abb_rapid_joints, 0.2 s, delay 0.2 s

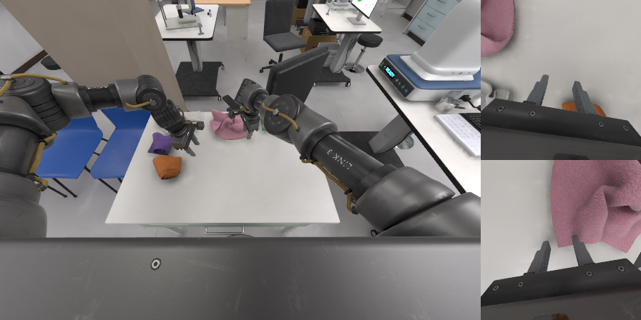R joints 80 -18 -143 17 -51 42 37, 672 -36 824, 5 8 -100, 93 35 7, 42. L joints 86 34 -103 98 -65 -3 52, 536 199 879, 6 -19 -98, -98 19 -10, 47. Torso joints 762. Base. Camera 120 0 1443, 53 0 -85, 0 -100 0
T_ROB_R: MoveAbsJ [79.6,-18.3,-143.2,17.5,-51.4,42.1,36.8], vmax, fine, tool0;
T_ROB_R: g_MoveTo 41.9;
T_ROB_L: MoveAbsJ [86.2,33.7,-102.5,97.9,-64.7,-3.4,51.8], vmax, fine, tool0;
T_ROB_L: g_MoveTo 46.8;
Set_torso [761.8];
Set_base [0.0,0.0,0.0];

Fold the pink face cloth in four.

T_ROB_R: MoveAbsJ [79.8,-18.1,-144.9,18.6,-49.3,42.9,39.1], vmax, fine, tool0;
T_ROB_L: MoveAbsJ [86.4,33.8,-102.5,98.0,-64.8,-3.3,51.9], vmax, fine, tool0;
Set_torso [760.5];
Set_base [0.1,0.0,0.0];
